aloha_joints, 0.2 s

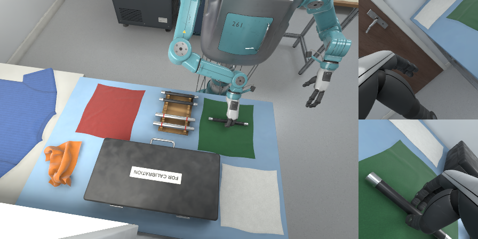R joints 64 12 -100 93 -159 79 -84, 447 4 869, 0 0 -100, 100 -2 0, 19, tips 15 31 124, 21 64 125, 4 65 125. L joints -27 42 23 144 38 -78 23, 310 350 980, -2 0 -100, -100 0 2, 96, tips 15 12 123, 21 -106 124, 4 -106 125. Torso joints 391. Base. Camera 905 -213 1683, -46 -3 -89, -14 99 3
[-0.470, 0.738, 0.394, 2.511, 0.658, -1.363, 0.396, 1.00, 0.015, 0.012, 0.123, 0.021, -0.106, 0.124, 0.004, -0.106, 0.125, 1.123, 0.213, -1.737, 1.631, -2.767, 1.375, -1.461, 0.19, 0.015, 0.031, 0.124, 0.021, 0.064, 0.125, 0.004, 0.065, 0.125, 0.391, 0.000, 0.000, 0.000]

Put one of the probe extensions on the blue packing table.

[-0.470, 0.739, 0.394, 2.511, 0.658, -1.363, 0.396, 1.00, 0.015, 0.012, 0.123, 0.021, -0.106, 0.124, 0.004, -0.106, 0.125, 1.124, 0.214, -1.737, 1.631, -2.767, 1.376, -1.461, 0.29, 0.015, 0.025, 0.124, 0.021, 0.068, 0.125, 0.004, 0.068, 0.125, 0.391, 0.000, 0.000, 0.000]
